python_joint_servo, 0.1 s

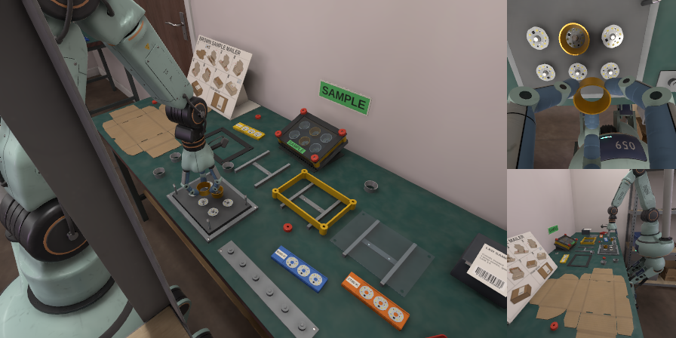R joints -14 9 135 -7 26 141, 299 75 110, 1 -1 -100, -52 -85 0, 34, tips 0 -24 146, 22 13 146, -23 14 146. Torso joints 227. Base. Camera 26 -494 694, 48 59 -65, 75 -66 -4
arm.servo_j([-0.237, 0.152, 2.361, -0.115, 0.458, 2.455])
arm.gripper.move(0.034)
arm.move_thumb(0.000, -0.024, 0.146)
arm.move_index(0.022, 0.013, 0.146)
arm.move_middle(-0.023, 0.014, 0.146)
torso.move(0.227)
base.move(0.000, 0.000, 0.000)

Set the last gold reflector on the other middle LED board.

arm.servo_j([-0.287, 0.182, 2.361, -0.119, 0.432, 2.487])
arm.gripper.move(0.019)
arm.move_thumb(0.000, -0.015, 0.143)
arm.move_index(0.011, 0.006, 0.142)
arm.move_middle(-0.013, 0.007, 0.142)
